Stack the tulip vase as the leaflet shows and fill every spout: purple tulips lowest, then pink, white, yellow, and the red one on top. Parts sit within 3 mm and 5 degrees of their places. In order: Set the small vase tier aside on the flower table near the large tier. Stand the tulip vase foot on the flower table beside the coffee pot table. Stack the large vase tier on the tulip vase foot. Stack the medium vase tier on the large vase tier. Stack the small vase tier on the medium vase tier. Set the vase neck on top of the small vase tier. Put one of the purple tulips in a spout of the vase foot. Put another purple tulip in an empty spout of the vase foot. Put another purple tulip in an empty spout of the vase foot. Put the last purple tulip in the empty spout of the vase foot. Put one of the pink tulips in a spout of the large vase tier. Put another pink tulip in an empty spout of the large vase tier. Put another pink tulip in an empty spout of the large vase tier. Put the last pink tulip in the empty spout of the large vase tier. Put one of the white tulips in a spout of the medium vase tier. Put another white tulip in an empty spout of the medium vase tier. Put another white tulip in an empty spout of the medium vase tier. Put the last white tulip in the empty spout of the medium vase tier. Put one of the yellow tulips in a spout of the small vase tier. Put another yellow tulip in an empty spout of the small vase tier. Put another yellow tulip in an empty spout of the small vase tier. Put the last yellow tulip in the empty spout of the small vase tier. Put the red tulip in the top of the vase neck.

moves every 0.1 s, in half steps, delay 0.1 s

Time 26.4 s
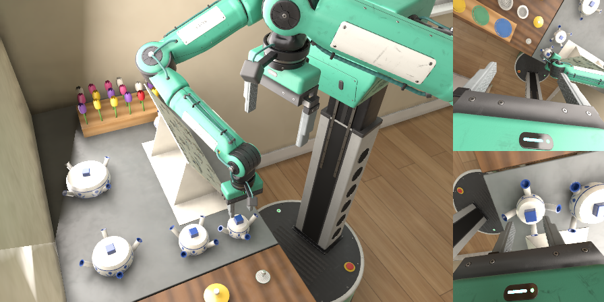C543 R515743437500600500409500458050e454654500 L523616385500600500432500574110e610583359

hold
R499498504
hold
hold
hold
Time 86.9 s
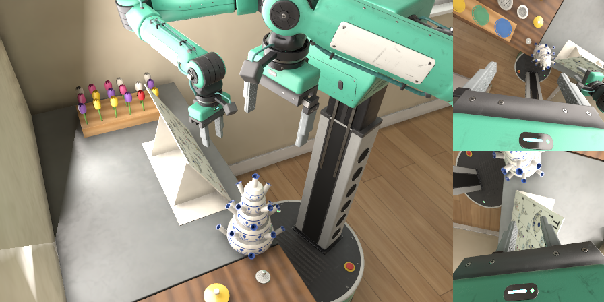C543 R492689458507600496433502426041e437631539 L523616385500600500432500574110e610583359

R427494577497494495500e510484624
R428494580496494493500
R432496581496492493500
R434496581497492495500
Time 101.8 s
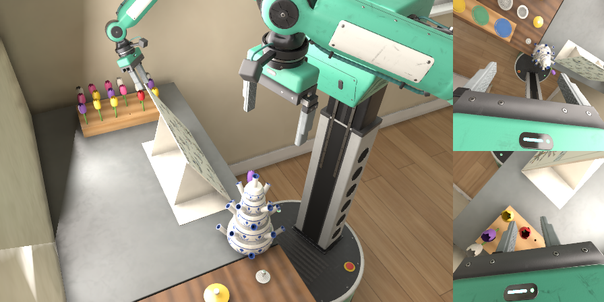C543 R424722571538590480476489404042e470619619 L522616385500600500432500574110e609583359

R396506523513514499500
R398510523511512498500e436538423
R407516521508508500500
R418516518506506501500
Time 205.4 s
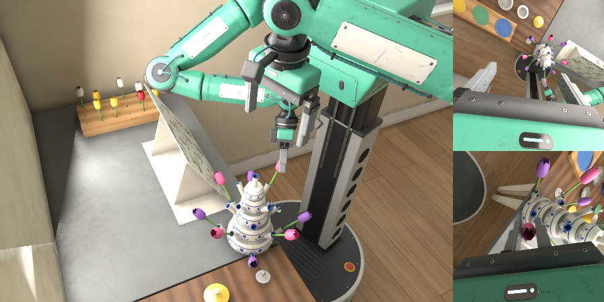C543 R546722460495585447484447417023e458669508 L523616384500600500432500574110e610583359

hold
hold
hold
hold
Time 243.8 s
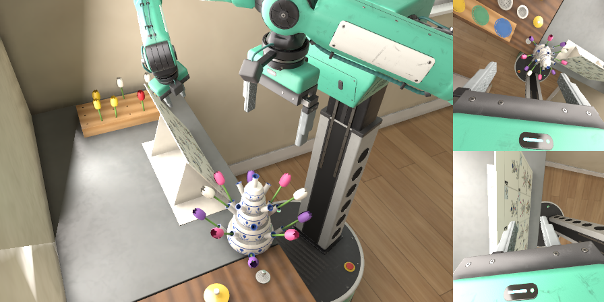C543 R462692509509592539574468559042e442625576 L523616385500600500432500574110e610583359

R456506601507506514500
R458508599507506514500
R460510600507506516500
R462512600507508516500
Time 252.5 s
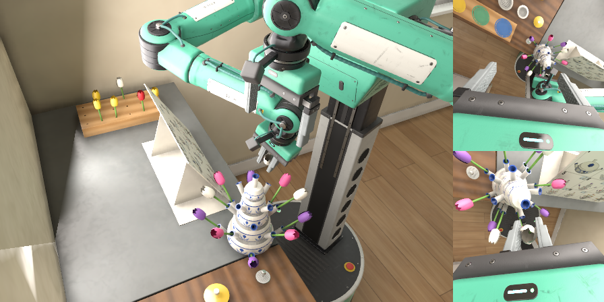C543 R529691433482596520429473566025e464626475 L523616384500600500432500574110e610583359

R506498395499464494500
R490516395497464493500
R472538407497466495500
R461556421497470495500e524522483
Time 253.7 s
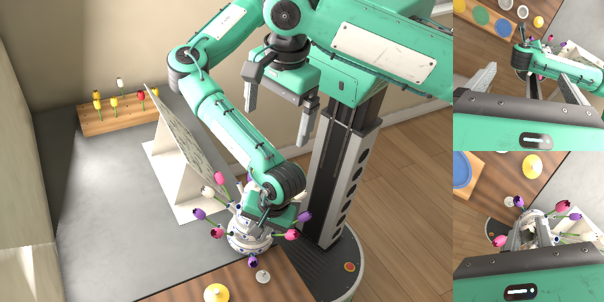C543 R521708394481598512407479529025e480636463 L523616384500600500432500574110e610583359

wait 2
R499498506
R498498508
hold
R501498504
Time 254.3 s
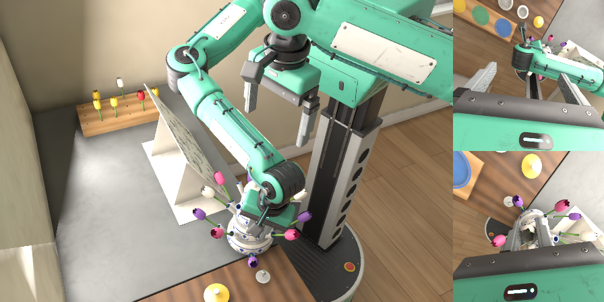C543 R521708394481598512407479529025e479636463 L523616384500600500432500574110e610583359

hold
hold
R502506509504500499500
R503512513507500497500
R502518517507500497500
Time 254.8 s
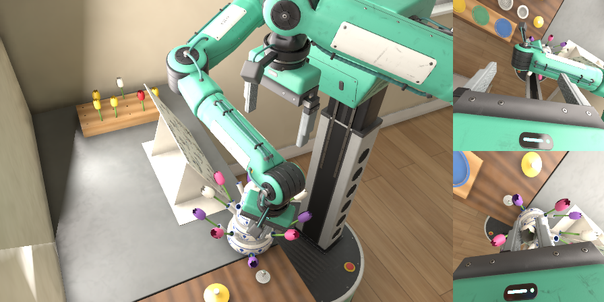C543 R521709395482597514407479529025e479636463 L523616384500600500432500574110e610583359

R500520518
R499520520
R501520521
R501520521
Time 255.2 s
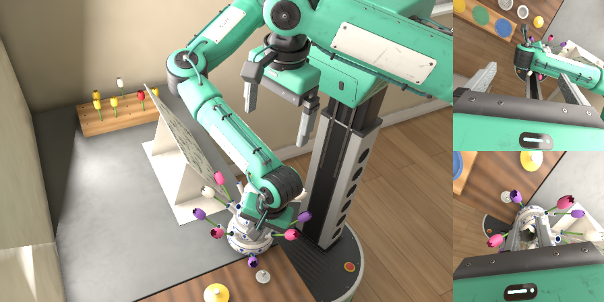C543 R522714398483597516407479528025e479639464 L523616384500600500432500574110e610583359

R501520521
R501520521
R502518519
R501510513
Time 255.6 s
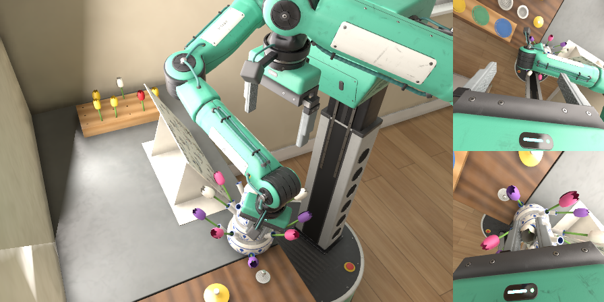C543 R522719402483597516407479528025e477642466 L523616384500600500432500574110e610583359

hold
hold
R499498504500500500517
hold
hold
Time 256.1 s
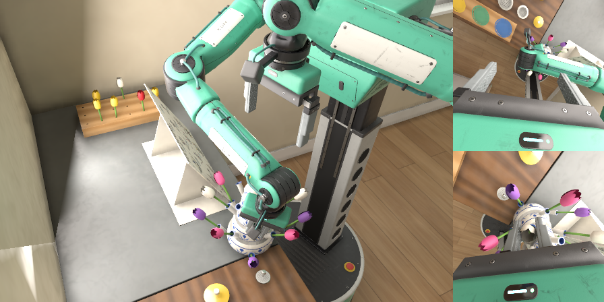C543 R522719403483597516406479528028e477643467 L523616384500600500432500574110e610583359

hold
R500494502
R502480499
R507462496e505476489
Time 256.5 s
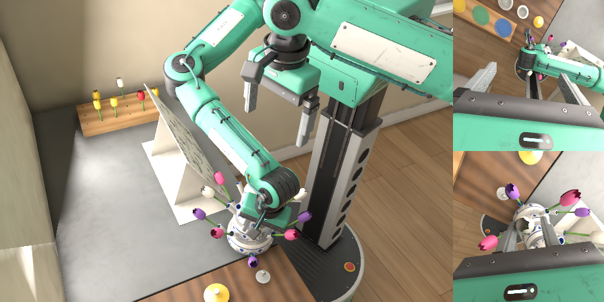C543 R522719403483597516406479528042e477643467 L523616384500600500432500574110e610583359

R510446494
R506436499500502500500
R488434526500508502500
R463440555499514506500
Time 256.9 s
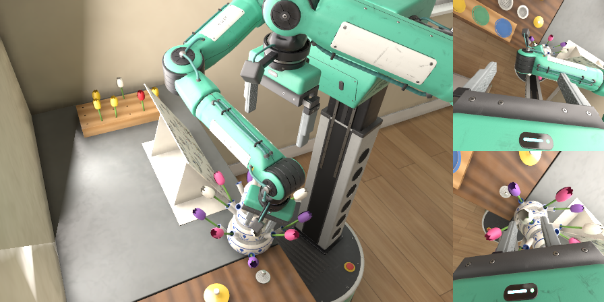C543 R523709401483597516407479529042e477637465 L523616384500600500432500574110e610583359

R443452577499520506500e434472554
R434464587499522506500e429472566
R432472591498524508500
R432478591498524508500
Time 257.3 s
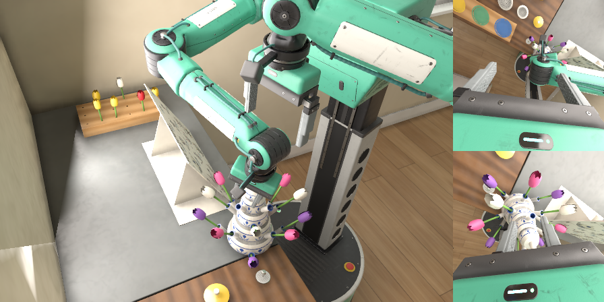C543 R513699415481597517412476541042e463630476 L523616385500600500432500574110e609583359

R432482591498526508500
R430484590498526508500
R430484590498526508500e451482587
R430484590498526510500
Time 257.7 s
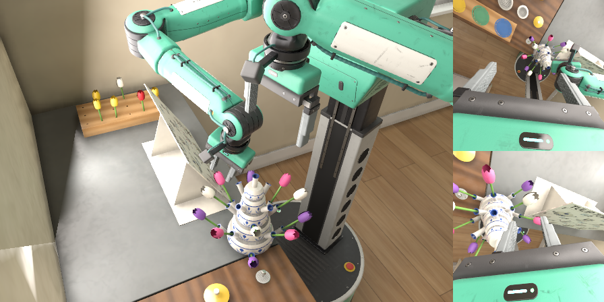C543 R498695434479596518423472557042e450627494 L523616384500600500432500574110e610583359

R429486592498528510500
R429490592498528510500
R430490590498528510500
R432492589496528509500e478488604
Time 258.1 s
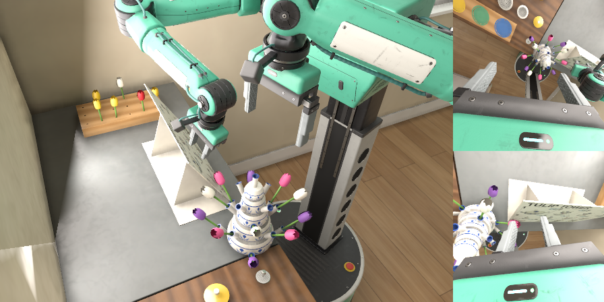C543 R482692453476595520438469572042e441624516 L523616385500600500432500574110e610583359

R432492589495528511500e484486605
R432492591495528511500e489484610
R434494591495528511500
R434494591495528511500
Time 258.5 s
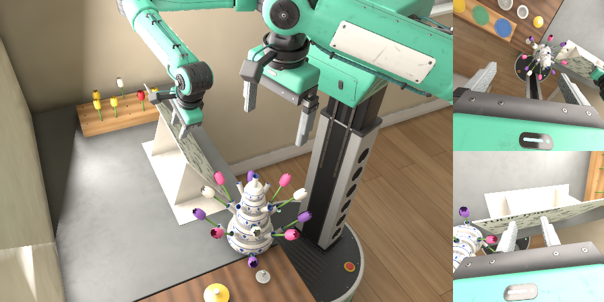C543 R467691471474594522456468584042e437621539 L523616385500600500432500574110e610583359

R434494589495528511500
R436498592495528511500e518494609
R437498592495526511500e525496606
R437500594495526511500e531498606
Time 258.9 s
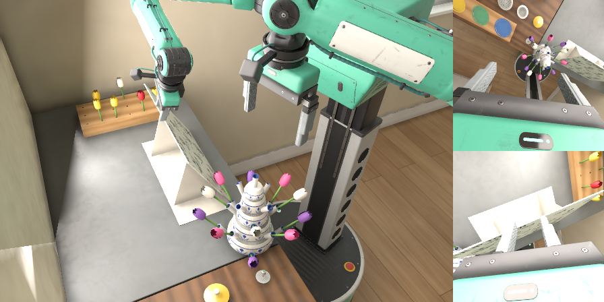C543 R452690491471593524477469592042e439620564 L522616385500600500432500574110e610583359

R439502595493528511500e538500603
R441500593493528513500e541498596
R445504596493528513500
R447508596493526513500
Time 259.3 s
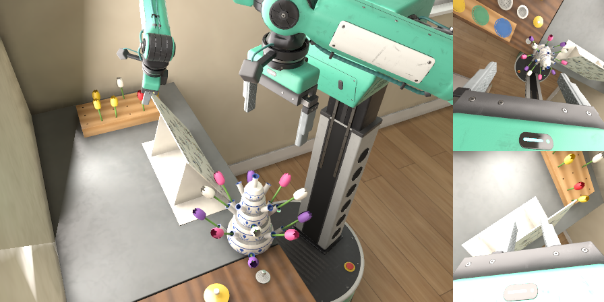C543 R438690511469591526499473596042e447620587 L522616385500600500432500574110e610583359

R451512597495526513500
R453516598495526513500
R455520598493524511500
R458524599493524511500
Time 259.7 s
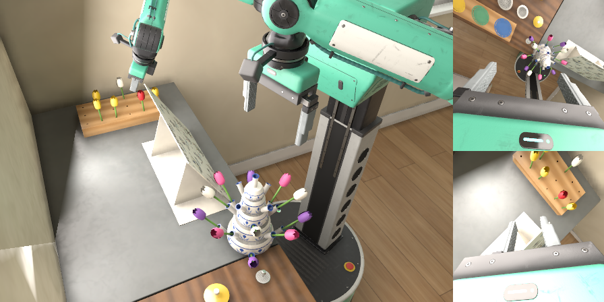C543 R427694532466590528520478595042e458621606 L522616385500600500432500574110e610583359

R462528600493524511500
R463532598493522511500
R463536596493520511500
R466540595493520511500
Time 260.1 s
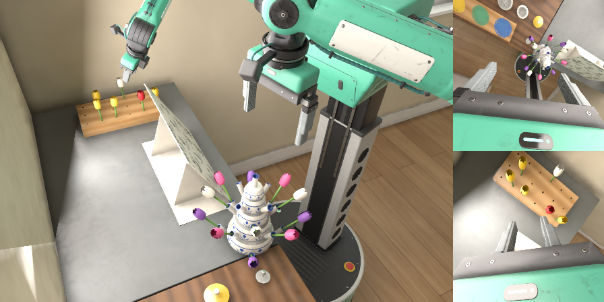C543 R417700553464589529538485591042e471620619 L522616385500600500432500574110e610583359

R468546591493520511500e531500524 Le496502499
R469552589493520511500e523502518
R468556585493518511500e511500507
R468560583496516509500
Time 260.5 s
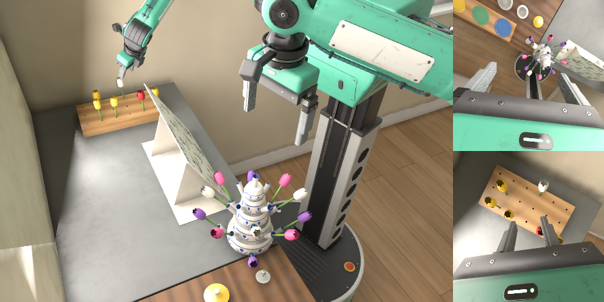C543 R409710573462588530552493585042e478619625 L522616385500600500432500574110e609583359

R469558571496512507500
R474556560497508503500
R480542541
R488528526
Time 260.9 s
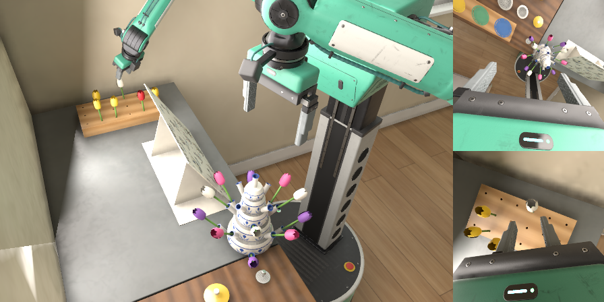C543 R402724589461587531560498580042e477619624 L522616385500600500432500574110e609583359

R497512512
hold
hold
hold
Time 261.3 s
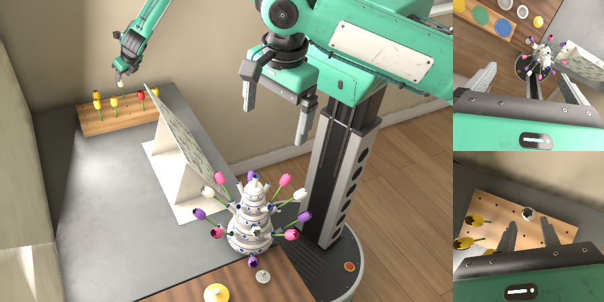C543 R400728592461587531560498580042e475619623 L522616385500600500432500574110e609583359

hold
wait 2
R505496497
hold
hold
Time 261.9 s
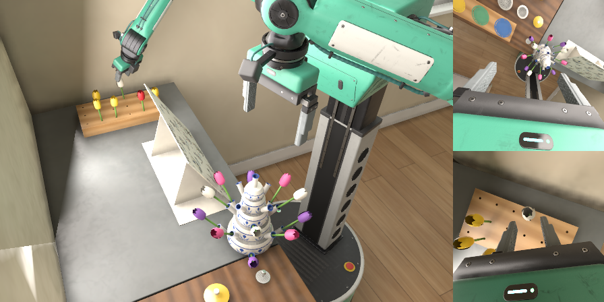C543 R400728592461587531560498580042e475619623 L522616385500600500432500574110e609583359

R502498499
hold
R500500502501500502500
R496508509506500508500
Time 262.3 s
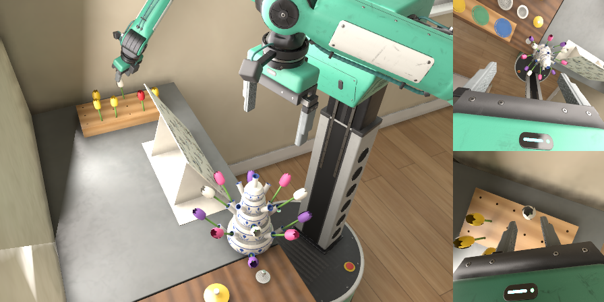C543 R400728592461587531560498580042e475619623 L522616385500600500432500574110e609583359

R491518514508500510497
R484530517508500510500
R481538518506500508500
R482538516503500505497
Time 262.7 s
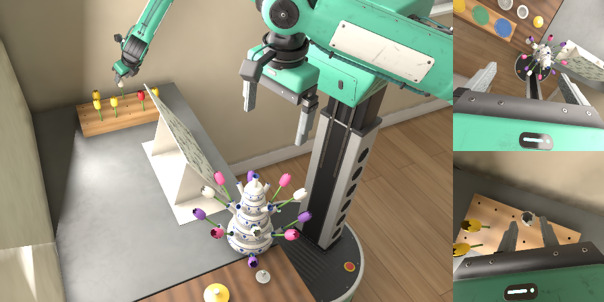C543 R398732594456583535560498580039e471620620 L522616385500600500432500574110e609583359

R485532513
R491528512500500500497
R496520509
R499508504500500500497
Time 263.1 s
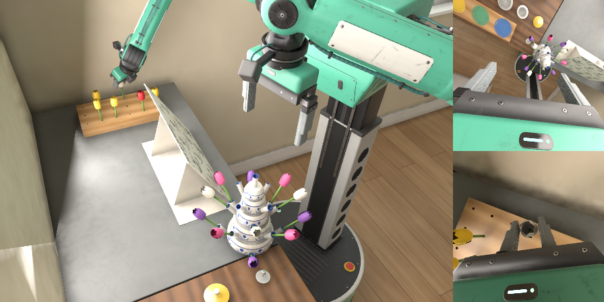C543 R394740598454581536560498580033e466623615 L522616385500600500432500574110e609583359

hold
R502496500500500500497
hold
hold
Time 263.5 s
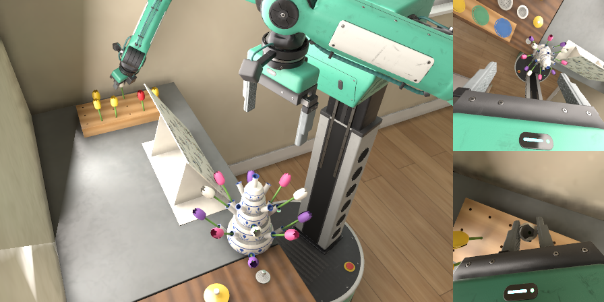C543 R394741598455581536560497580028e465623614 L522616385500600500432500574110e610583359

R502496499500500502497
R502494499
R502480499500500500496
R502462499500500500509
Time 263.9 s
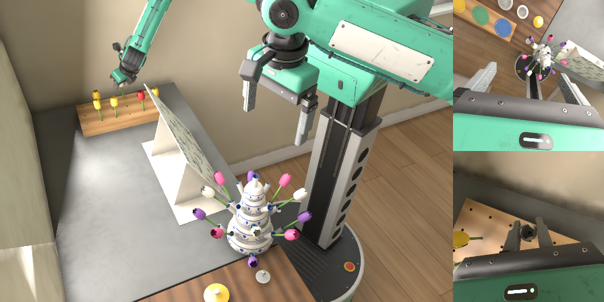C543 R393741598454581536560498580026e465623614 L522616385500600500432500574110e609583359

R505442497500500500497
R507430496500498500496
R513428489503494497509
R521434480506488491497
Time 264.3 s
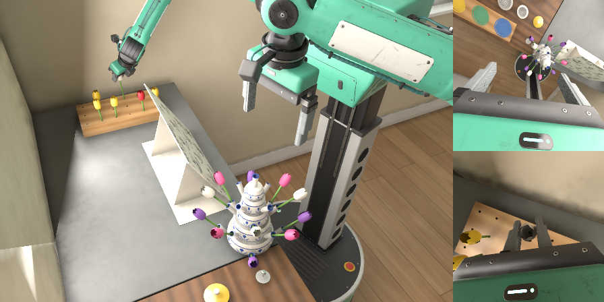C543 R394730597454581536559498580024e471620620 L522616385500600500432500574110e610583359

R527444471507478487500
R530456468510472484496
R534462467513468480509
R537464463511468480500
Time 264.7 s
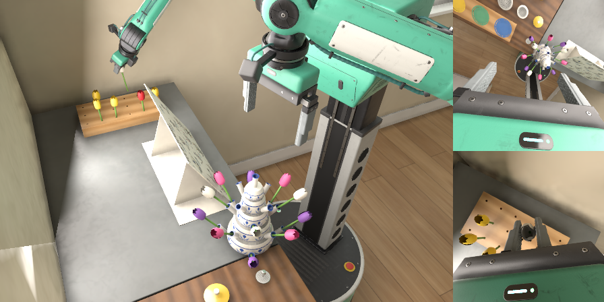C543 R399719592457583534547488588023e478618625 L522616385500600500432500574110e609583359

R537468464510468482497
R537470463510468482509
R537472465510468482500e507504506
R535472465508468481500
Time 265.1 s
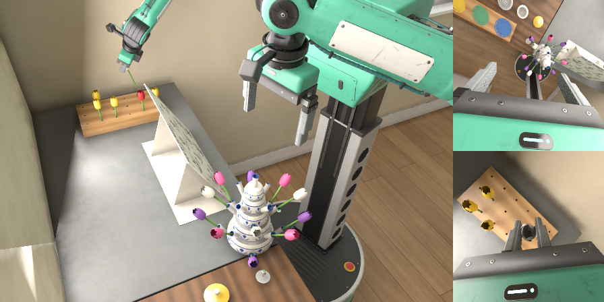C543 R406712584461586532522475594023e481616627 L522616385500600500432500574110e609583359

R535474465508468481500
R534476467508466481500
R534478467508466483500
R534478467508466483500
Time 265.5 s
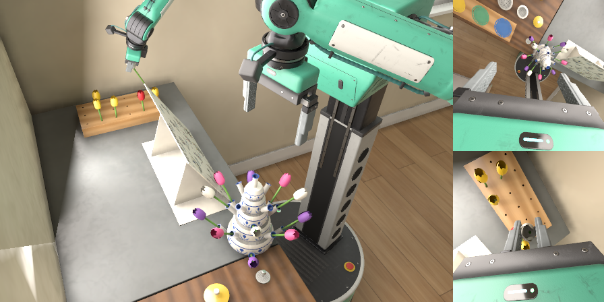C543 R413707577466590529495468595023e483616628 L522616385500600500432500574110e609583359

R534478467508466483500
R535480465506466483500
R533480465506466485500
R532482466506466485500
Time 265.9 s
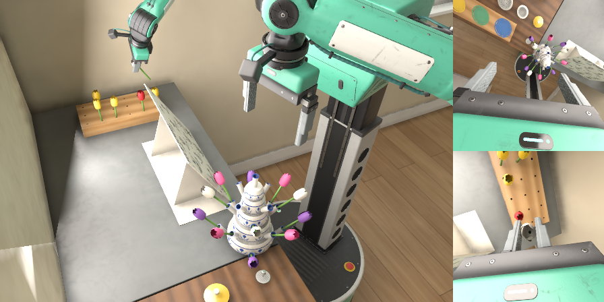C543 R420703570470592525467465588023e483615628 L522616385500600500432500574110e609583359

R534482467506466485500
R534482469506466485500
R532484466504464484500
R532484466504464484500
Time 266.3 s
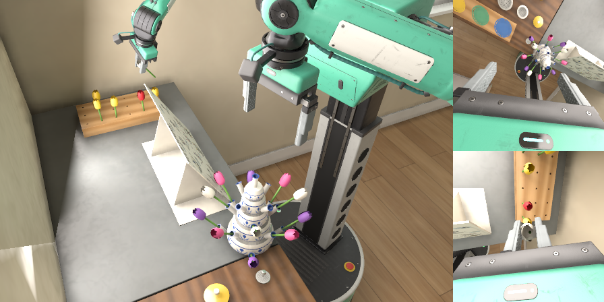C543 R427699563475594523442467575023e482615628 L522616385500600500432500574110e609583359

R531484464503464486500e487512493
R531484464503464486500
R532486466503464486500
R532486468503464486500
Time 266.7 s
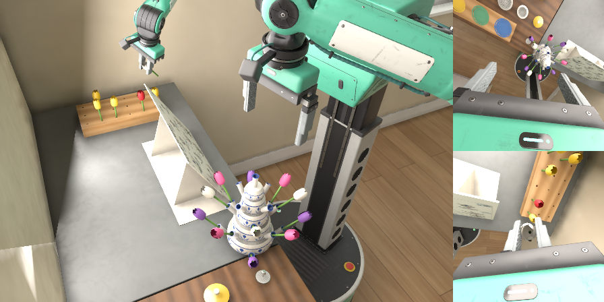C543 R433696555480596519421472555023e481616627 L522616385500600500432500574110e609583359

R532486466501464488500
R531486464501464488500
R533488465501464488500
R530488466501464488500
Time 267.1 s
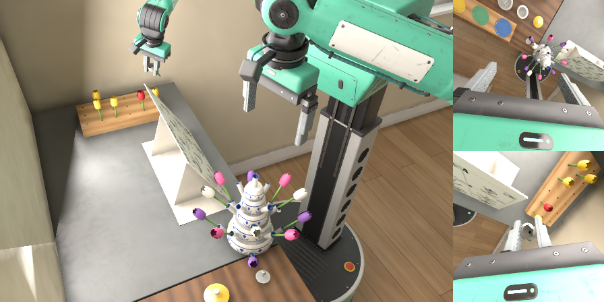C543 R439694548485598516407480531023e478616625 L522616385500600500432500574110e609583359

R530488466499464487500
R530488466498464489500
R532490466498464489500
R532490466498464489500
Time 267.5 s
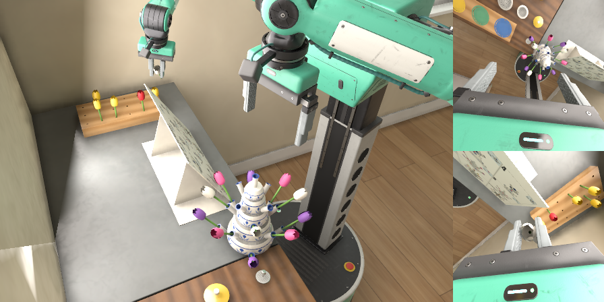C543 R445692541489599512401489505023e475617622 L522616385500600500432500574110e609583359

R531490464498462489500
R531490464498462489500
R530490466498464491500
R530488466496464491500
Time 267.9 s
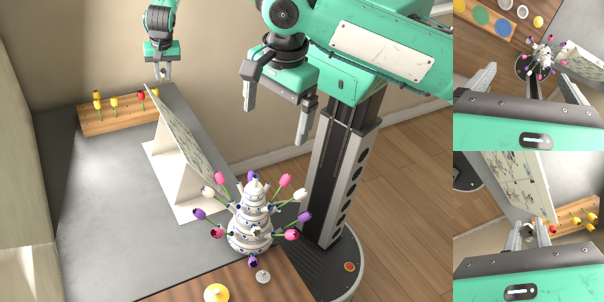C543 R451690533495599509403497477023e470618619 L522616385500600500432500574110e609583359

R530490466496462491500
R530490466496462491500
R530492466494464492500
R530492466494464492500
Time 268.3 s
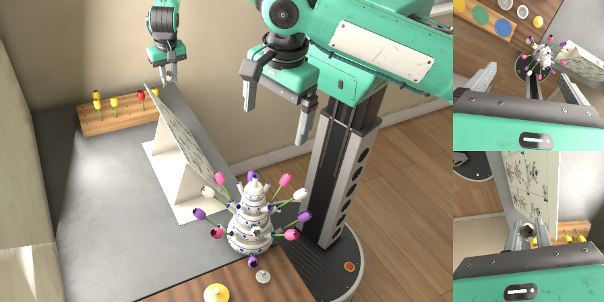C543 R457688526500600506413502451023e466619615 L522616385500600500432500574110e609583359

R530492466494462492500
R531492464494462492500
R531494464494464492500
R530494466494464492500
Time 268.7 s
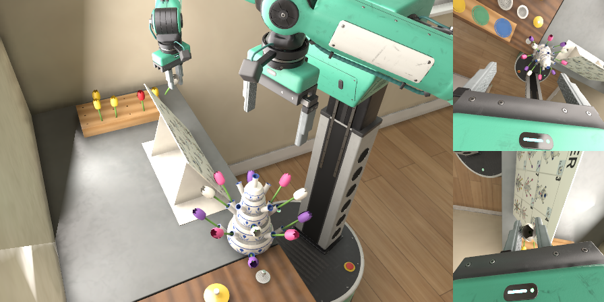C543 R463687518504600502430504429023e462620610 L522616385500600500432500574110e609583359

R530496466493462494500
R530496466491462494500
R531498464491464494500e474504469
R531498464491464496500e475504465
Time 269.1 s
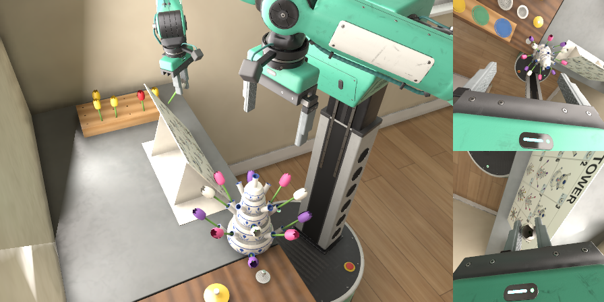C543 R469687511510600499452503412023e457622604 L522616385500600500432500574110e609583359

R530500466491464496500e477506468
R530502466489464495500e479504466
R531502464489462495500
R533502465489462495500
